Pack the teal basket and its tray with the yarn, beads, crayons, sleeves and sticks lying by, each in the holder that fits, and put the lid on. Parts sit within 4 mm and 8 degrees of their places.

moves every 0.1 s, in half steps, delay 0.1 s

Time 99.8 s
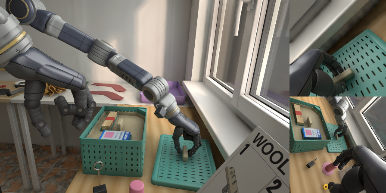C518 R462536319500600500575500567038t515520624i524573626m507573625r490540566l478539560e386521266 L534589383500600500402500518017t515470624i524439625m506439625r490460566l479461560e453514439

Lt500497500i500505500m500505500
Lt500499500i500501500m500506500
Lt500497499i499502499m500501499l500500499
Lt500492498i499503499m500502498r500500498l500500498
Lt501488496i499505498m500503497r500500497l501500497
L499494502m500505498r500500497
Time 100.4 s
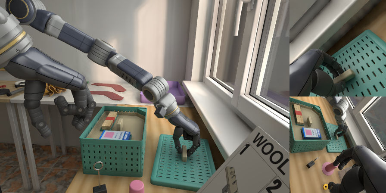C518 R462536319500600500575500567038t515520624i524573626m507573625r490540566l478539560e386521266 L534589383500600500402500518012t515469624i524442625m507441625r490460564l479461558e453514439

L497488500t501489497i499506498m499506498r500500497l501499497
L497476500r500500497
L499464502r500500497l500500498
L499466502r500500497l500500498
L497480503
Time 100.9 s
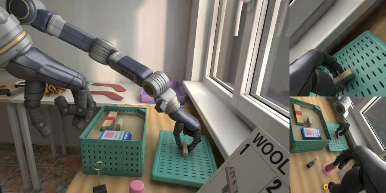C518 R462535319500600500575500567038t515520624i524573626m507573625r490540566l478539560e386521266 L534583383500600500402500518012t515469624i524442625m506442625r490460560l479460554e453512441

Lr500499497l500499498
L497498500
hold
Lr499499499l500499498
Ll501501501
